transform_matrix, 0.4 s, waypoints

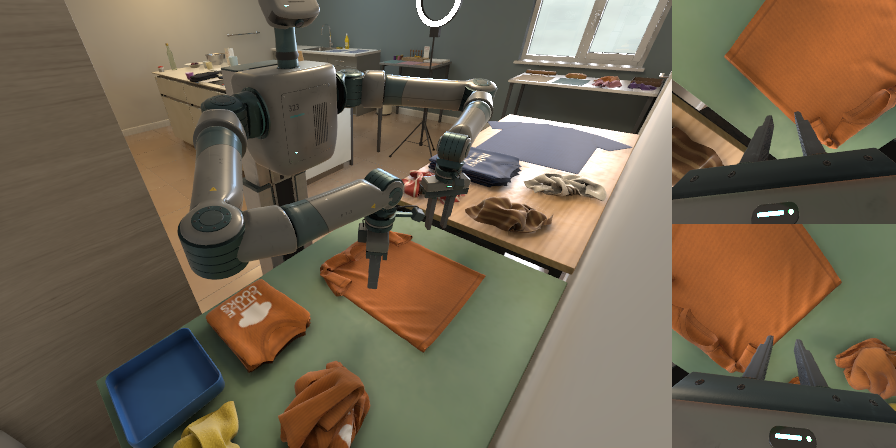R 506 -152 129, -4 -2 -100, 60 -80 -1, 40. L 506 165 129, -5 2 -100, -59 -80 1, 40. Base. Camera 852 -616 699, -59 57 -57, 72 70 -4
right matrix: 0.802 0.596 -0.044 0.506 0.596 -0.803 -0.019 -0.152 -0.047 -0.011 -0.999 0.129; gripper: 0.040
left matrix: 0.803 -0.594 -0.050 0.506 -0.593 -0.805 0.020 0.165 -0.052 0.014 -0.999 0.129; gripper: 0.040
base: 0.000 0.000 0.000

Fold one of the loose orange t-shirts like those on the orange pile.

right matrix: 0.410 0.912 -0.014 0.588 0.912 -0.411 -0.008 -0.156 -0.013 -0.009 -1.000 0.103
left matrix: 0.412 -0.911 -0.015 0.589 -0.911 -0.413 0.011 0.169 -0.016 0.009 -1.000 0.103
